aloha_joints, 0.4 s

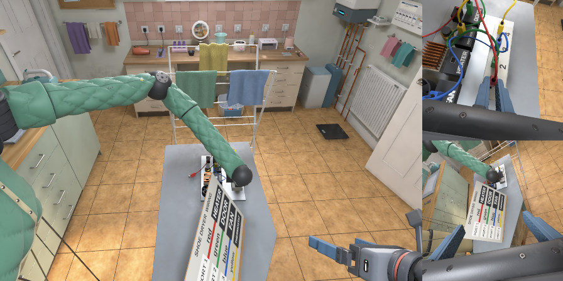R joints 64 37 -40 79 -71 98 -38, 889 -226 1358, -17 75 -64, 95 -4 -31, 110. L joints 83 33 -121 80 -121 83 141, 866 357 927, 11 62 -78, 98 -17 0, 12. Torso joints 912. Base. Camera 582 -429 1837, 15 76 -63, 98 -19 1
[1.446, 0.581, -2.104, 1.404, -2.108, 1.447, 2.454, 0.11, 1.123, 0.644, -0.692, 1.380, -1.236, 1.709, -0.667, 1.00, 0.912, 0.000, 0.000, 0.000]

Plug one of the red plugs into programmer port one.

[1.436, 0.575, -2.104, 1.389, -2.108, 1.440, 2.451, 0.00, 1.124, 0.642, -0.693, 1.373, -1.237, 1.709, -0.670, 1.00, 0.912, 0.000, 0.000, 0.000]
